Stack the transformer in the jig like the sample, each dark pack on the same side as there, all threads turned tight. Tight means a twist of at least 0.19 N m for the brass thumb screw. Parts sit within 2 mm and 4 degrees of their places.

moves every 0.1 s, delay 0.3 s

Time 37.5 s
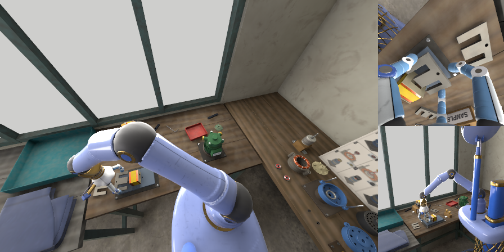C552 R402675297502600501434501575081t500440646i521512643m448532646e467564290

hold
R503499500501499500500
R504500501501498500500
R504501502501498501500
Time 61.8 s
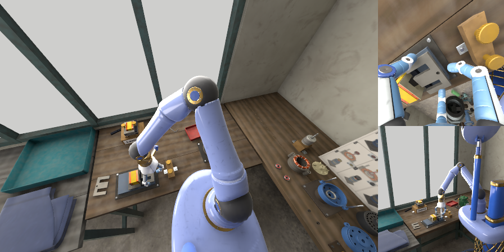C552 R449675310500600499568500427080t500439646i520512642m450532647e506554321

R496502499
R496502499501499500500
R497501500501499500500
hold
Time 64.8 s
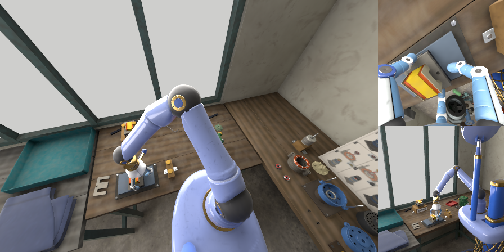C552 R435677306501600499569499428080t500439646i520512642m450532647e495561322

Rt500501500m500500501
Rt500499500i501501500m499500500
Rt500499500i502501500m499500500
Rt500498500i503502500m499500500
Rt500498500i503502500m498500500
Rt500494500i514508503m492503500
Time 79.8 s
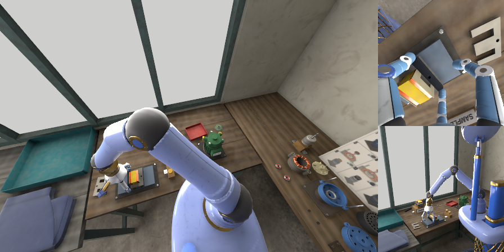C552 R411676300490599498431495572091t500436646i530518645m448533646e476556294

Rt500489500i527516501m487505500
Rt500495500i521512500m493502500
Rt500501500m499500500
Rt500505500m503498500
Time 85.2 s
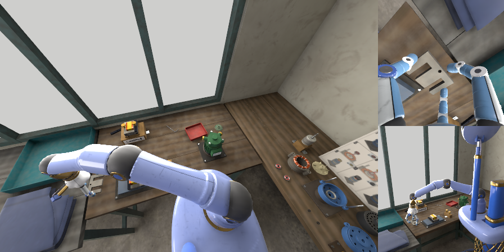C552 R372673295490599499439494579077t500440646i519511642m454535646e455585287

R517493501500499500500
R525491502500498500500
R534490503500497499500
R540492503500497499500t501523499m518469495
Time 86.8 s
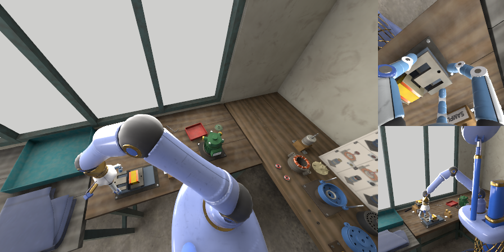C552 R402671297491600498432495574079t500439646i519511642m451533646e472558291

R503501501
R505502502501500501500
R505502502501500502500
R505502501500499502500
R504501502
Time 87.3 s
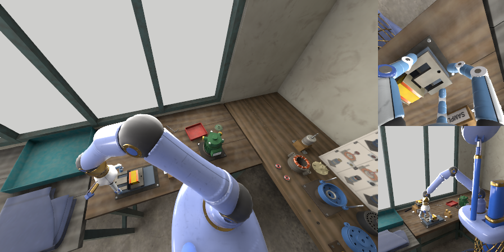C552 R403672298491600498432495574079t500439646i519511642m451533646e472558291

R502500501
hold
hold
hold
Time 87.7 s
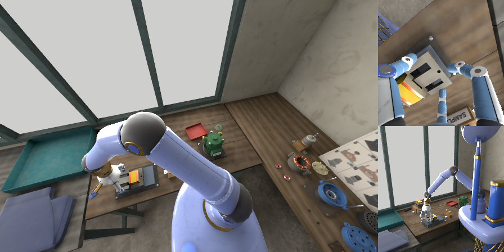C552 R405673298489599499432493573079t500439646i519511642m451533646e474557292

R500498500501501500500
R501498500
hold
R502499501500501500500
R504499502
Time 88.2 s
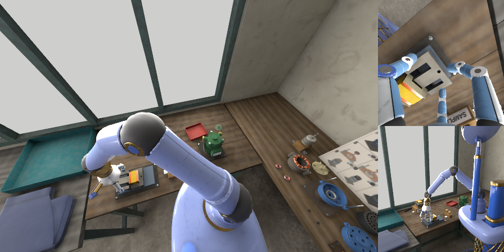C552 R405673298488599499433493573079t500439646i519511642m451533646e474557291

R506499502500500500500
R506499501
R504499501t501523499m519471496
R502498501
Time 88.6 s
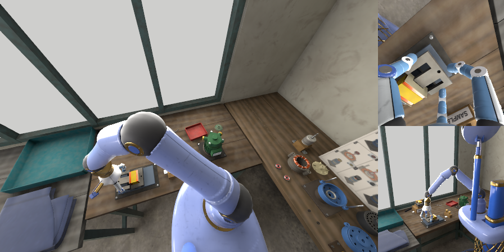C552 R406673299488599500433492574079t500439646i519511642m451533646e474556291

hold
hold
hold
R504499501
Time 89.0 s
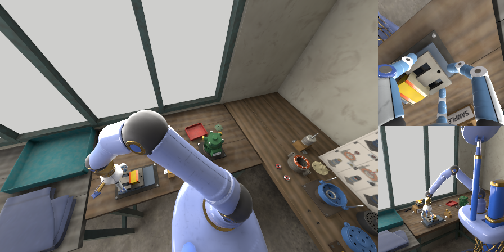C552 R407673299488599499433492574079t500439646i519511642m451532646e475556292

R509499502
R514498504
R516499504500500499500
R516499504
R514499504
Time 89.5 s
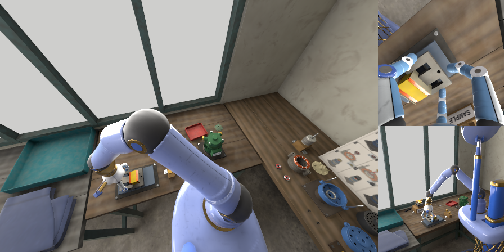C552 R410673300488599499433492574079t500439646i519511642m451532646e476555292

R510499503
R507499502
hold
R502499500501500499500
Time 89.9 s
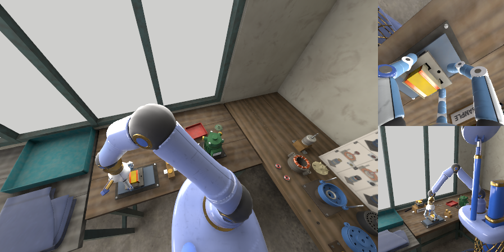C552 R416673301488599499433493574079t500439646i519511642m450532646e479552293

hold
hold
R500500500500500500500t501517500m518480498
Rt500506500m505493500
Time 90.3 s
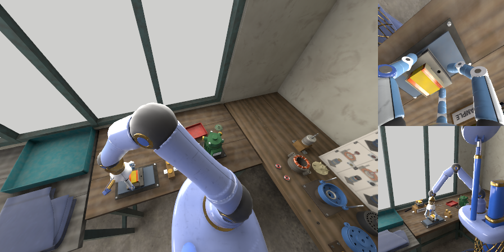C552 R417673302489599500433493574079t500439646i519511642m451532646e480552293

Rt500499500m499500500
Rt500499500i501501500m498500500
Rt500498500i502501500m498500500
Rt500498500i503502500m498500500
Rt500495500i508505501m495501500
Rt500492500i520511503m488503500
Rt500488500i529517504m486505500
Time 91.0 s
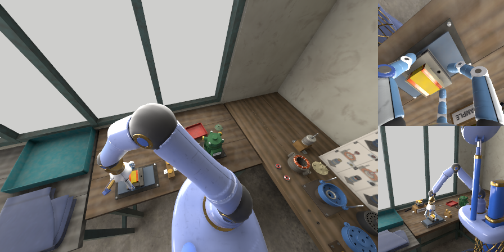C552 R417673302489599500433493574082t500437646i520512642m449534646e480552293

Rt500489500i532518503m488504500
Rt500495500i524514501m495502500
Rt500502500m500499500
Rt500505500m503498500
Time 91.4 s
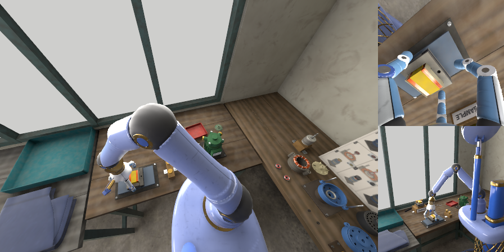C552 R417673302489599500433493574109t500428646i538522646m438537647e480552293

Rt500505500m504498500
Rm503498500
R500499500m503498500
R500496500e504499504
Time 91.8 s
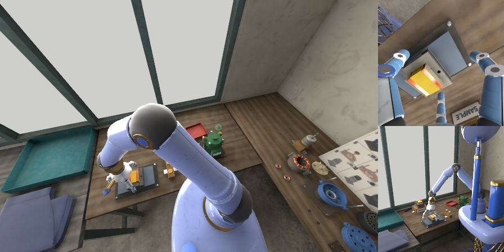C552 R417673302489599500433493574130t500427646i561536647m435538647e480552293

R501490500e507496503
R501484500e509492500
R500479499e510490497
R500476500e511490496
R501480501
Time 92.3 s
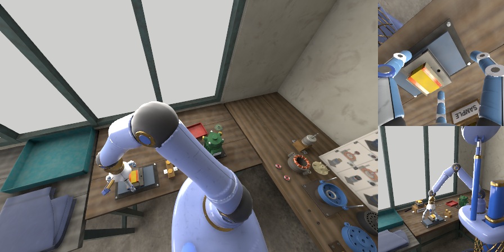C552 R417671302489599500433492574127t500429646i561536647m438536647e481551293

R500487500
R499494500
hold
hold
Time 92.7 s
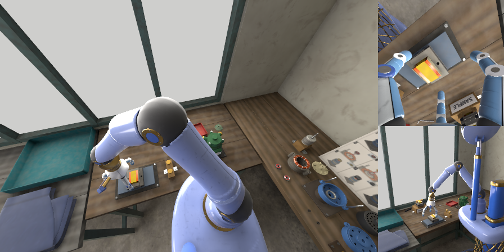C552 R417662302489599500433492574126t500429646i561536647m439536647e486547292

hold
Rt500505503i498499501m502499501
Rt500529508i487494506m512492506
Rt500556507i469485510m529482510
Rt500576494i457479507m541476507
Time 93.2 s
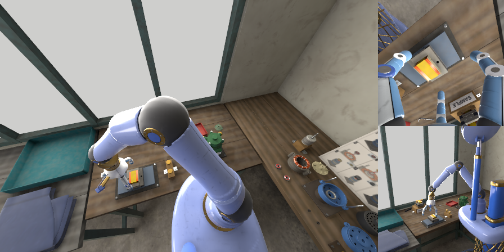C552 R417661302489599500433493574126t500429646i561536647m439536647e486546292

Rt500575478i466484504m532481504
Ri476488499m523486499
Rt500525484m511493499
Rt500507494m507496498
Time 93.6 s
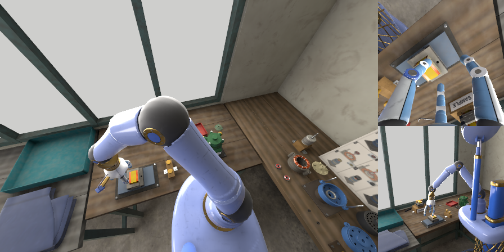C552 R417661302489599500433493574055t500482654i537524656m461522656e486546292

Rt500494504i490493490m511494490
Rt500483510i497495476m505498476
Rt500473514i504498460m498502460
Rt500479509i509502466m492506466
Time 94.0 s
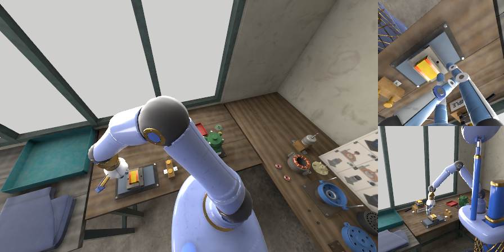C552 R417661302489599500433493574031t500531633i515513655m483509656e486546292

Rt500479509
Rt500488505i502503488m499503487
Rt500495502i502502494m498502495
hold
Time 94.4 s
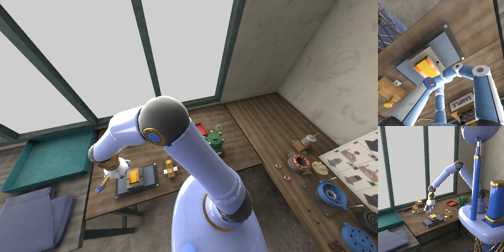C552 R417661302489599500433493574014t500514641i514506621m486506621e486546292

B500501500
B499504500
B498509500
B497514500
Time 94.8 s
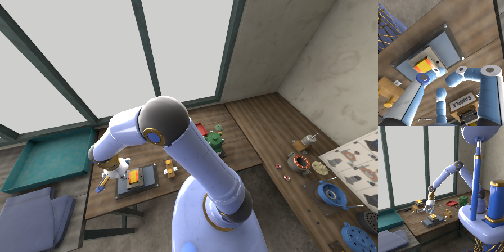C552 R417661302489599500433493574009t500501647i516509609m484509609e486546292

B496519500
B495523500
B494527500
B493530500
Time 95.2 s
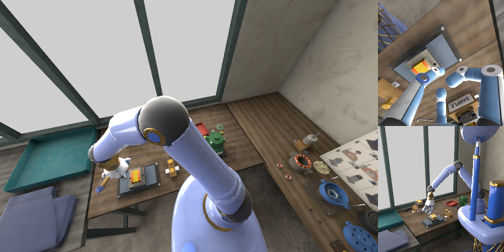C552 R417661302489599500433493574009t500500647i516510608m484510609e485546291

B492533500
B491537501
B491539501
B491541500
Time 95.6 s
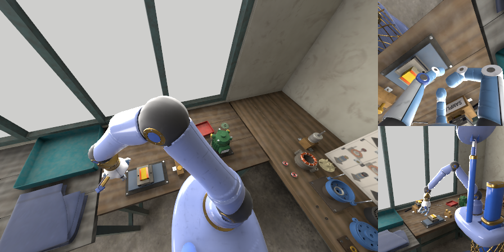C552 R417661302489599500433493574009t500500647i516510608m484510609e486546292

B490542500
B490542500
B490542500
B490542500
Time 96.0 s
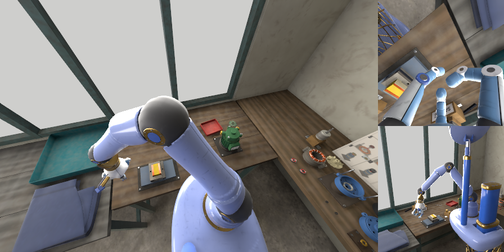C552 R417661302489599500433493574009t500500647i516510608m484510609e484546291

B491540500
B491539501
B492537501
B492533500
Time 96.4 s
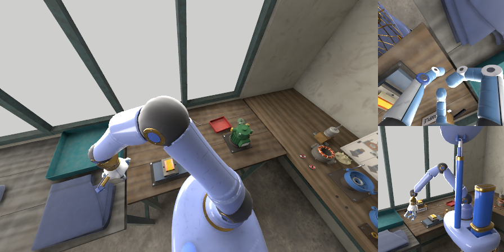C552 R417661302489599500433493574009t500500647i516510608m484510609e486546292

B493530500
B494527500
B495523500
B496518500
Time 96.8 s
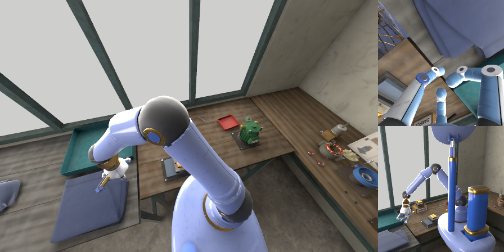C552 R417661302489599500433493574009t500500647i516510608m484510609e486546292

B497513500
B498509500
hold
hold
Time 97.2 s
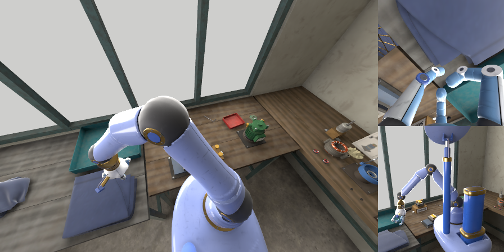C552 R417661302489599500433493574009t500500647i516510608m484510609e486546292

hold
R501500505500503500500
R502500512500507500500
R504499524501513500500
